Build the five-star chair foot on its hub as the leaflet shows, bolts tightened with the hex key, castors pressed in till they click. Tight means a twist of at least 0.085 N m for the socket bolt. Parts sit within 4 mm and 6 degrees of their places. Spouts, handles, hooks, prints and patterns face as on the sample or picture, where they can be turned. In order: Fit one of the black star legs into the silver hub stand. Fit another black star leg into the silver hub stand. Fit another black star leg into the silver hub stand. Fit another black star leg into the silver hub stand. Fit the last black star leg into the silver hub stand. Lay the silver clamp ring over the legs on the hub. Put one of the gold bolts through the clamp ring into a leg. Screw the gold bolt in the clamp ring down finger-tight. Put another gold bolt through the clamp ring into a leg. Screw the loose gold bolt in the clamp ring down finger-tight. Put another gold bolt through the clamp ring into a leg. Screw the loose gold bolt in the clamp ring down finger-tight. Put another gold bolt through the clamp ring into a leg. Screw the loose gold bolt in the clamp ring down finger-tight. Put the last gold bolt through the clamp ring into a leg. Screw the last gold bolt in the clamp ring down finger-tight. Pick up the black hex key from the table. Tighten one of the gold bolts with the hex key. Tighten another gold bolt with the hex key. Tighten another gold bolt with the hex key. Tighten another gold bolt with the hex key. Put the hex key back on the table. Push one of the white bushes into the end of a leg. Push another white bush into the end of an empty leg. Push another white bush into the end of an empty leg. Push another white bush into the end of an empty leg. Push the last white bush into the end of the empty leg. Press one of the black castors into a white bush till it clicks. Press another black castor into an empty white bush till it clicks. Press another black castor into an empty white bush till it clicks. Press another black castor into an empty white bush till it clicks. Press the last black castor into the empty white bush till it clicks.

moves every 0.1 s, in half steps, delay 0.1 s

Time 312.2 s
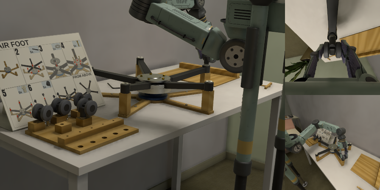C516 R576591740532593519449499586048e506534654

hold
hold
R501520502
R498506501e499506504
R498500501e501502504
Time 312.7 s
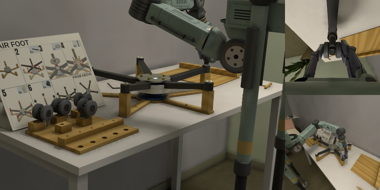C516 R576591740532593520449499586048e506534653

R498496501
hold
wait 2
R498498501499502502510
R498500501499502502507
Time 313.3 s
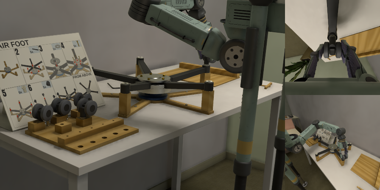C516 R576591740532593520449499586048e506535653

hold
R500500500
hold
hold
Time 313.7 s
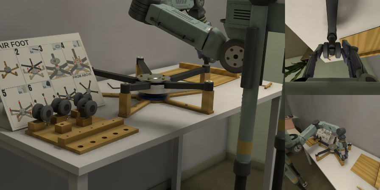C516 R576591740532593519450499587055e506535654

hold
R493492496
R482482489
R464466477
R447460464500498500509
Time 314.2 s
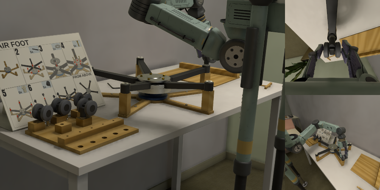C516 R574589739531593519450499587055e505534652

R430468440498496501500
R422486421498494501500e468506401
R416500408498492501500e467516383
R416506402500492500500e473522376
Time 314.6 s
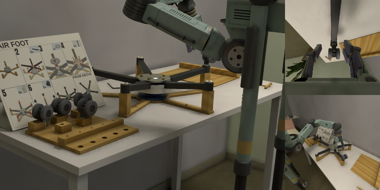C516 R561583728530593519448499585064e500533636

R416508402498492501500e484524375
R416508402498492501500
R414510402498494501500
R414508402498494501500
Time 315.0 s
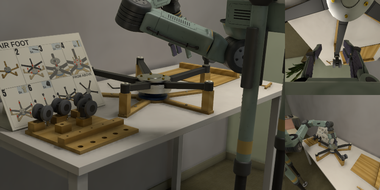C516 R542584706529593522442499582064e497539604

R416510402498492499500e516536387
R414510401498492499500e523538389
R417508404498492501500e530534399
R415508404498492501500e536530406
